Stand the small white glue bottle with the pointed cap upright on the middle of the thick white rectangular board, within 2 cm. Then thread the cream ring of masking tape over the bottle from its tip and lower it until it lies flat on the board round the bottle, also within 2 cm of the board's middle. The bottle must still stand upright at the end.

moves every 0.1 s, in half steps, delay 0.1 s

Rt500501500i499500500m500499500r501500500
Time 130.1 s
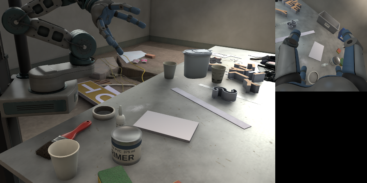C523 R491537476576550458443519420160t500407658i593500658m500593658r407500658e384532497

R498502496503504500500t500512500i488500500m500488500r512500500
R498504490506510500500
R498506482508518500500t500511499i489500499m500489499r511500499
R495510473511528500500t500511499i490500499m500490499r510500499e512470508
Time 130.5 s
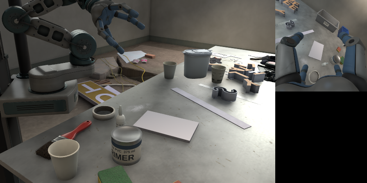C523 R491538475574551455439521424145t500418658i583500658m500583658r417500658e385531497

R495512468514534497500t500512500i489500500m500489500r511500500
R496512466514534497500t500512500i488500500m500488500r512500500
R494514465515534498500t500513500i488500500m500488500r512500500
R493516466515536495500t500512500i488500500m500488500r512500500
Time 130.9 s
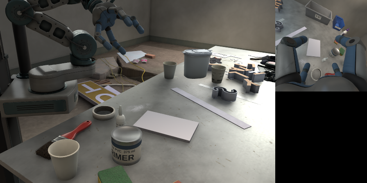C523 R490540468562555444423530443118t500433657i570500658m500570658r430500658e388524500

R493518466515536495500t500512500i488500500m500488500r512500500
R495518468514534497500t500512500i488500500m500488500r512500500
R496516472511530497500t500512500i488500500m500488500r512500500e517470552
R498514482507522496500t500505500i488500500m500488500r512500500e505476606
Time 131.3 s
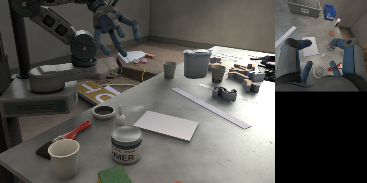C523 R488544460548560436413537469088t500449657i555500658m500555658r445500658e394516503

R498512487506516497500t500505500i495500500m500495500r505500500e508482603
R498512487506512497500t500504500i495500500m500495500r505500500e514486562
R498512485506512497500t500505499i494500499m500494499r506500499e515488531
R495518482507520496500t500501500i498500500m500498500r502500500e527478530
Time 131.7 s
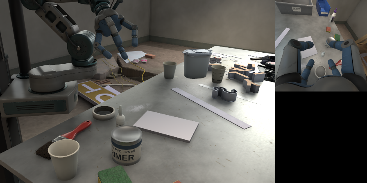C523 R487547457541562433410541482072t500456657i547500658m500547658r453500658e397511521

R496528475511528494500t500505499i492500498m500492498r508500498e541470530
R497538470512534492500t500499500i499500500m500499500r501500500e555460529
R497546470511536491500e562456522
R498558473511534491500e573456519
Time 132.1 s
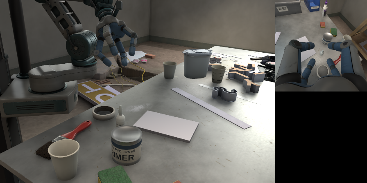C523 R486554451529566430411545506065t500458657i542500657m500542657r458500657e405505527

R499572475512534492500e582456508
R501578479511530491500i501500500m500501500r499500500e585460497
R501578487508522494500e576470489
R500564494506516497500e557480485
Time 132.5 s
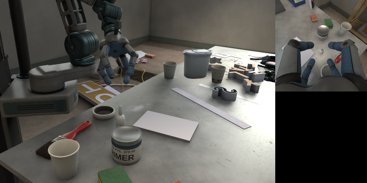C523 R486570446516570430418549530068t500456657i543500657m500543657r457500657e422495529

R501542496503510497500e542490490
R501522499
hold
hold
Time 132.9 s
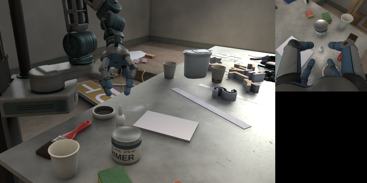C523 R486578445513571431421550536068t500456657i544500657m500544657r456500657e432492526

R502516489503500500500
R505536477
R509558464504500501500e564500467
R510572460504500501500t500503500i497500500m500497500r503500500e575506455
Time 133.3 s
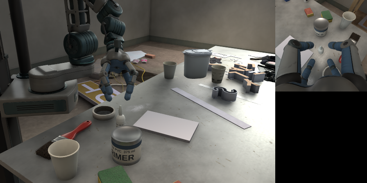C523 R486583442513572432421549537068t500456657i544500657m500544657r456500657e436492524

R506574464504500501500t500502500i496500499m500496499r504500499e567516448
R506568470t500503500i496500500m500496500r504500500e554522454
R502552483503498500500t500504500i496500500m500496500r504500500e535520465
R503538491t500509501i491500501m500491501r509500501e522514477
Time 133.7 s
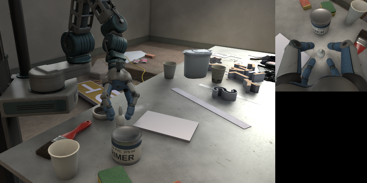C523 R488599435512574434421547539062t500459657i540500657m500540657r460500657e451495513

R501520496t500511501i489500501m500489501r511500501e512508487
R500510500t500511500i489500500m500489500r511500500e505504494
Rt500513500i487500500m500487500r513500500e501500499
R500502500t500510500
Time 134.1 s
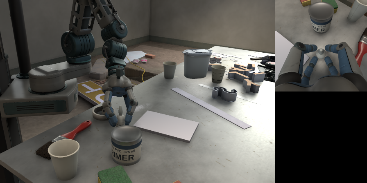C523 R488603434512575435421547539038t500472658i528500658m500528658r472500658e454497510

Rt500503499i495500498m500495498r505500498
Rt500505496i490500495m500490495r509500495
Rt500508494i487500492m500487492r513500492
Rt500507496i488500494r513500494
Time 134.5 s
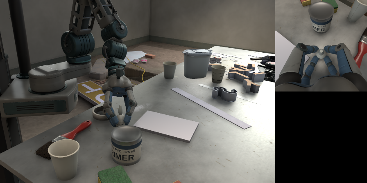C523 R488603434512575435421547539030t500475657i525500657m500525658r475500657e454497510

R503498500m500488494
R510482501500496500500r512500495
R520464505500492500500
R539444508500484500500
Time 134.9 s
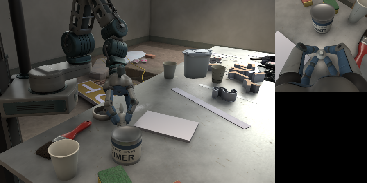C523 R490600434514575435420547537030t500476656i524500656m500525657r475500657e453497510

R557432512499476501500
R573442516499468501500
R584462518499464501500
R591488516500462500500
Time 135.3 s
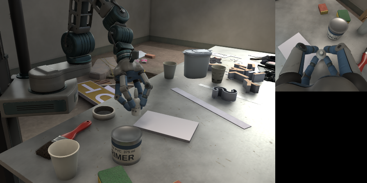C523 R503588437525575438414546520030t500476656i524500656m500525657r475500657e448494516

R593508518500464500500
R583522517499470499500
R566530515499476499500
R543528510500484500500
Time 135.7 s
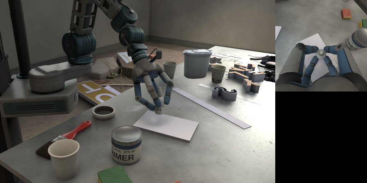C523 R522590441539574446411546499030t500476656i524500656m500525657r475500657e453495513

R527520506501490499500
R513510504
hold
hold
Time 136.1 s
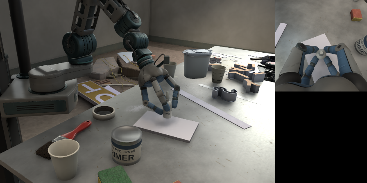C523 R527594442543574448411546493030t500476656i524500656m500525657r475500657e458497509

hold
R501510499504500504500
R503520497509500505500
R506528497509500505500
R503528497507500504500t500504499i492500497m500491497r510500496
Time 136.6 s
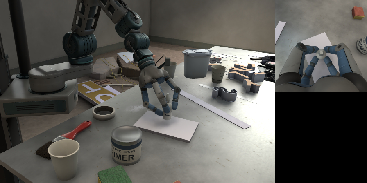C523 R527596442541577451411544495030t500476656i524500656m500525657r475500657e459498508

R501518499t500501500i497500499m500497499r503500499
R500508500t500499500i501500500m500501500r499500500
Rt500497500i503500500m500503500r497500500
Rt500495500i505500500m500505500r495500500
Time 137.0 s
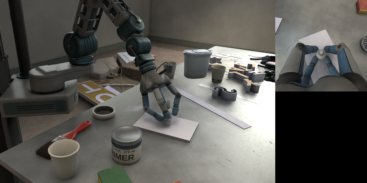C523 R528600442540579453410543496032t500475657i525500657m500526657r474500657e462499505

Rt500487500i513500500m500513500r487500500
R500500500t500489500i511500500m500511500r489500500
hold
R500498500t500495500i506500500m500506500r494500500
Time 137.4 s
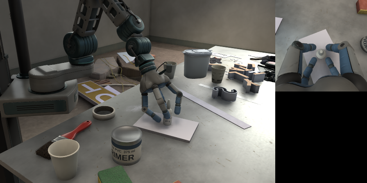C523 R528600442540579453410543496053t500464657i536500657m500536657r464500657e462499505

R497480503499500499500t500485500i516500500m500516500r484500500
R493458507497500497500t500474500i527500500m500526500r474500500
R482436519494502495500t500466500i535500500m500534500r466500500
R470422529491506492500t500470500i531500500m500531500r469500500
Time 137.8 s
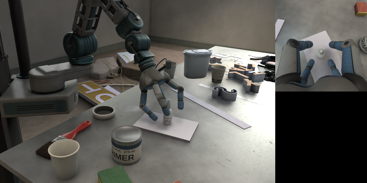C523 R527596443541578453410544496086t500447657i551500657m500552658r448500658e459497508

R450422539491514492500t500482500i520500500
R431434539491522495500
R412454530493528496500
R400472522494532497500
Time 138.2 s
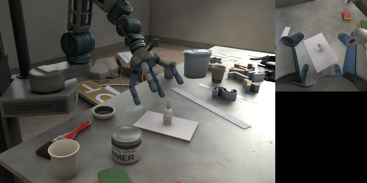C523 R517580450540572444413549501145t500418657i581500658m500581658r419500658e443493522

R393486518497532500500
R392496520499530501500
R393506524499528501500
R396514526501524501500
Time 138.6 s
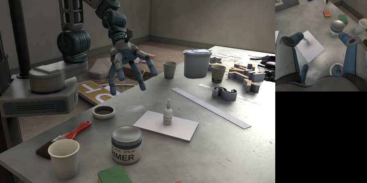C523 R495576455528570435416551518146t500417657i582500658m500582658r418500658e427492531

R408518526501520501500e447500516
R424518523503516503500e459496503
R447514516503512503500e472496495
R458514510e481500496
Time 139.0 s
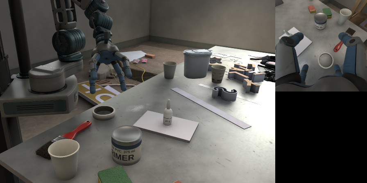C523 R476579460519571432419551530146t500417657i582500658m500582658r418500658e416492536

R483508503e493500502
R499502501499502501500e501502501
hold
hold
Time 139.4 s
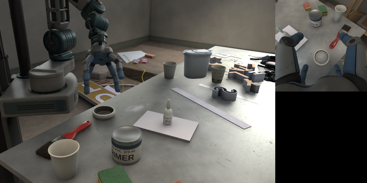C523 R470580462516571432420550533146t500417657i582500658m500582658r418500658e413492536

R503514491501500501500
R504528481
R507544471503500500500
R509554467503500500500
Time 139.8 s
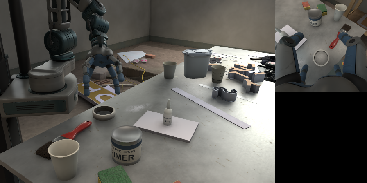C523 R471583460515572432420549534146t500417657i582500658m500582658r418500658e417492535

R507552469e552510464
R506544473t500504500i496500500m500497500r504500500e537512466
R503534479501498499500t500504501i495500501m500495501r505500501
R504526484t500504500i497500500m500496500r503500500
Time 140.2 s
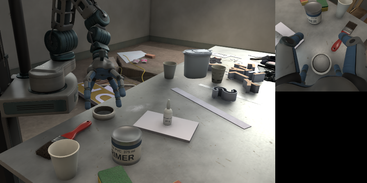C523 R472594453515573433420548535144t500418657i582500658m500582658r418500658e428494528

R503514491501500501500t500512500i489500500m500489500r510500500
R500506497i490500499m500490499r510500499
R500502500500500500500t500509499i490500499m500490499r510500499
R500502500t500504500i496500500m500501500r499500500
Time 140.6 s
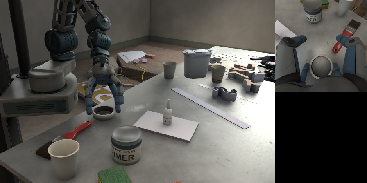C523 R473598451515573434419548535123t500430658i572500658m500572658r428500658e431495525

Rt500501500m500498500r502500500
Rt500504501i494500501m500491501r508500501
Rt500508500i487500500m500484500r516500500
Rt500509500i485500500m500482500r518500500
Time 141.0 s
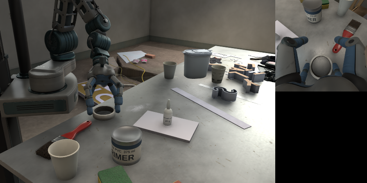C523 R473598451515573434420548535117t500434658i567500658m500570657r429500658e432495525

hold
Rt500494500i508500500m500498500r503500500
Rt500492500
Rm500498500r503500500
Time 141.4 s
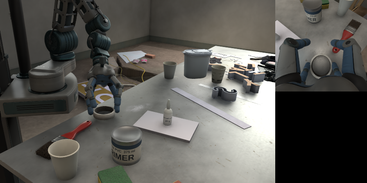C523 R473598451515573434420548535107t500441658i555500658m500567658r432500658e432495525

Ri505500499
R504490498r504500500
R513472498500498500500m500496500r505500500
R525448493
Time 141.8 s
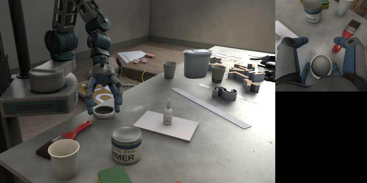C523 R473597451515573433420548535114t500435658i565500658m500568657r432500657e431495525

R536424487499496499500m500495500r505500500
R548412484499494499500r505500500
R559410484500494500500m500494500r506500500
R574420479500492500500
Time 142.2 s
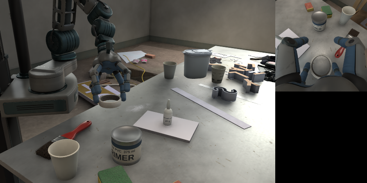C523 R481583449518573433419549532114t500435658i566500657m500568657r432500657e427493529

R585436473500492500500m500494500r506500500
R594454470501492501500m500493500
R602474469503492500500r507500500
R606490468503492500500
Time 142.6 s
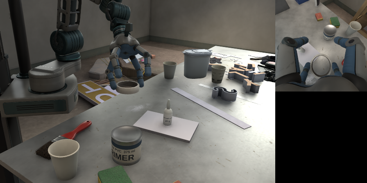C523 R498568444520573435417548528114t500435658i566500657m500567657r433500657e434494527

R609498468503490500500m500493501
R601504471503490500500
R587508474503492500500m500492501r507500500
R564512481
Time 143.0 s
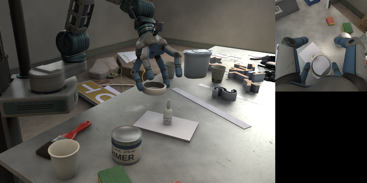C523 R521567437523575439415546524113t500434658i566500657m500567658r433500657e452498518

R543514486501496499500m500492500
R522510494r508500500e517518491
R508504497e506510497
hold
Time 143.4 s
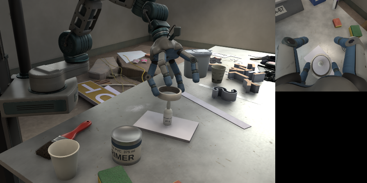C523 R532570433525576440414546522113t500434658i566500657m500566658r433500657e461501513

hold
hold
hold
Rr508500501
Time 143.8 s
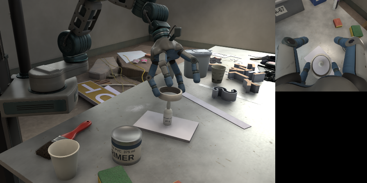C523 R532570433525576440414546522113t500434658i566500657m500566658r434500657e461502513

R500502500
R500516500
R500536500r508500500
R500560500
R499578501
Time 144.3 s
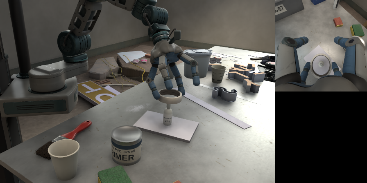C523 R532574433525576440414546522112t500434658i566500657m500566658r434500658e461502512

R499584501m500492499r508500500
R500578500
R500558500
R500538500t500495500i505500500m500497500r503500500
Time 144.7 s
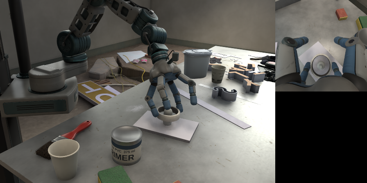C523 R532589433525576440414546522112t500434658i566500657m500566657r434500658e466507510

R499518501t500487500i513500500m500507501r493500501
R500508500m500510502r491500501
Rm500510501r490500501
Rm500507500r493500500
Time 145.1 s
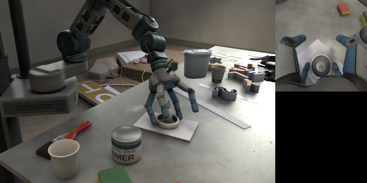C523 R532596434525576440414546522129t500424658i576500657m500572658r429500658e467508509

Rr496500499
Rm500502499r498500499
R500498500t500494500i505500500m500506499r494500499
R499486504t500491500i508500500m500509500r491500500
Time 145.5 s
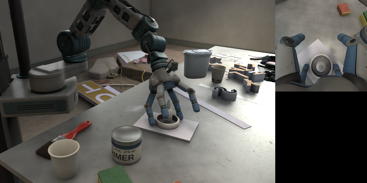C523 R532596434525576440414546522138t500421658i579500657m500579658r422500658e467508509

R496470510t500493500r492500500
R491452522i504500500m500504500
R486438533497500500500
R479430546494500497500
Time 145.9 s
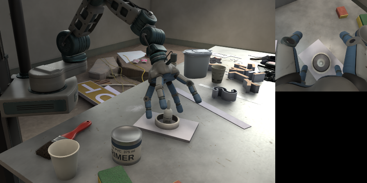C523 R530588437526576440414546522155t500413658i587500657m500587658r413500658e464506511

R475428556493500496500
R474434558491502497500
R477444557491502497500
R482460546493500499500
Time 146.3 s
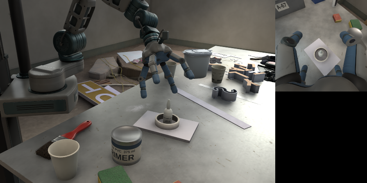C523 R525574449528572436415550519155t500413658i587500657m500587658r413500658e453499521

R486476530
R495488514
hold
hold
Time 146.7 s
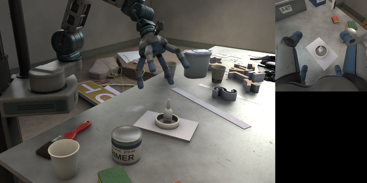C523 R523569454528570434416551518155t500413658i587500657m500587658r413500658e447497526

R500500500499500499500
R500500500
hold
hold
